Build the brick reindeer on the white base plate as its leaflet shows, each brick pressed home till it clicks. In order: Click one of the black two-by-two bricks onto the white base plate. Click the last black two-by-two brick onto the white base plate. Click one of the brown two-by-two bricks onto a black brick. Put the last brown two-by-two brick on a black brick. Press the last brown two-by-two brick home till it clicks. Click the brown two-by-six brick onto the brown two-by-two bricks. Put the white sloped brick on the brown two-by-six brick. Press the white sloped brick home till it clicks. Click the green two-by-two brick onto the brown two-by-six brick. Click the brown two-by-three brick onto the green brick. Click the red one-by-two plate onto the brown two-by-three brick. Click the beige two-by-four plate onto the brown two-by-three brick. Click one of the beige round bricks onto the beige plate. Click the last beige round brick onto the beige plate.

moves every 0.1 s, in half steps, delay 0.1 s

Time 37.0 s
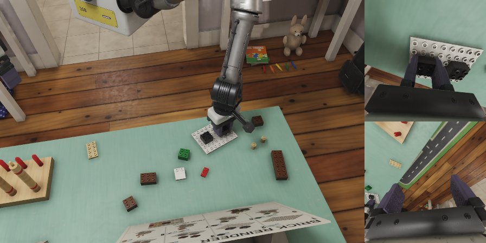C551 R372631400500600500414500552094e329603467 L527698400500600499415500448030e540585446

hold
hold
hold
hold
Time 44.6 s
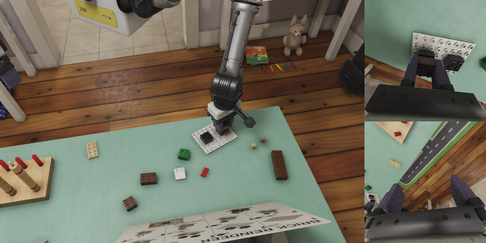C551 R372631400500600500414500552094e329603467 L527692400501600499415500448030e540582450

hold
L500502497
hold
L501504499
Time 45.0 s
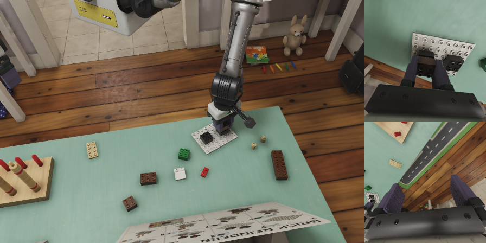C551 R372631400500600500414500552094e329603467 L527693400501600499415500448030e540582450

L500504500
L500506500
L500512500
L499518501
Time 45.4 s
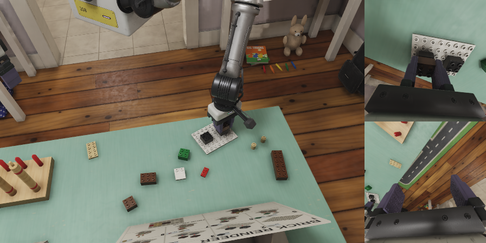C551 R372631400500600500414500552094e329603467 L527693400501600500414500448030e540583449

L499522501
L499526501
hold
L499524501
L499516501
L499506501
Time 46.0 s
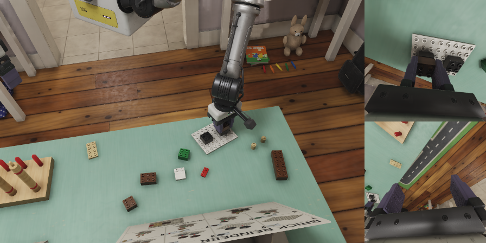C551 R372631400500600500414500552094e329603467 L527693400500600500414500448030e540583449

hold
L499504501
hold
hold
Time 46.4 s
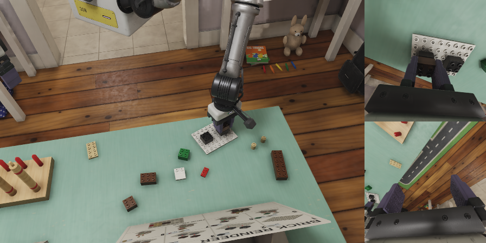C551 R372631400500600500414500552094e329603467 L527693400501600499414500448030e540583450

L499500501
L500496500
L500496500
hold
hold
